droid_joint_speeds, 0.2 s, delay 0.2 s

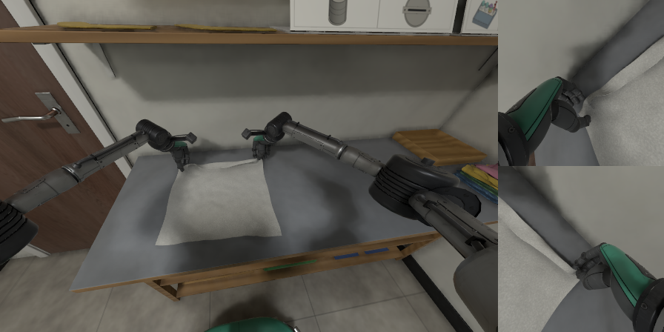R joints 77 29 -73 65 57 -59 28, 677 -148 830, -8 -1 -100, 98 18 -8, 0, tips 17 49 120, 29 54 125, 4 53 124, -13 49 121, -27 51 109. L joints 78 30 -74 64 57 -58 28, 680 163 824, -9 2 -100, -98 15 9, 33, tips 15 -23 124, 21 -71 125, 4 -71 125, -13 -72 122, -28 -73 109. Torso joints 225. Base. Head -9 34. Camera 151 -13 1281, 72 -12 -68, -15 -99 2

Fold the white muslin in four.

[0.00, 0.00, 0.00, 0.00, 0.00, 0.00, 0.00, 1.00, 0.000, 0.000, 0.000, 0.000, 0.000, 0.000, 0.000, 0.000, 0.000, 0.000, 0.000, 0.000, 0.000, 0.000, 0.000, 0.05, -0.04, 0.03, -0.10, 0.00, -0.05, 0.03, 0.65, 0.000, 0.000, 0.000, 0.000, 0.000, 0.000, 0.000, 0.000, 0.000, 0.000, 0.000, 0.000, 0.000, 0.000, 0.000, 0.000, 0.000, 0.000, 0.00, 0.00, 0.00]
